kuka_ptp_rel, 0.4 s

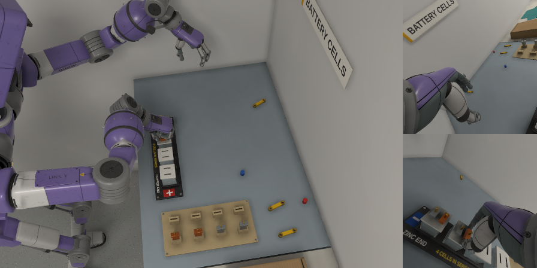R joints 109 4 -100 93 -137 84 -85, 508 105 89, -1 -3 -100, 100 0 -1, 15, tips 15 24 124, 15 64 125, 7 45 63, -10 42 56. L joints 96 36 -25 76 57 -92 -8, 644 270 291, 0 0 -100, -91 42 0, 59, tips 15 -10 124, 24 -84 125, 7 -84 125, -10 -40 66. Torso joints 395. Base. Camera 573 -674 1179, 5 58 -82, 99 -14 -4

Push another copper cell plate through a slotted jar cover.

R: PTP_REL {A1 0.44, A2 0.08, A3 0.35, A4 0.30, A5 0.45, A6 0.35, A7 -0.16}
R: GRIP(21.6)
R: SET_thumb({thumb_x 0.4, thumb_y -1.6, thumb_z 0.5})
R: SET_index({index_x 0.1, index_y 7.3, index_z 0.6})
R: SET_middle({middle_x 0.0, middle_y -1.1, middle_z 7.7})
R: SET_ring({ring_x 0.0, ring_y -1.9, ring_z 7.8})
L: GRIP(58.7)
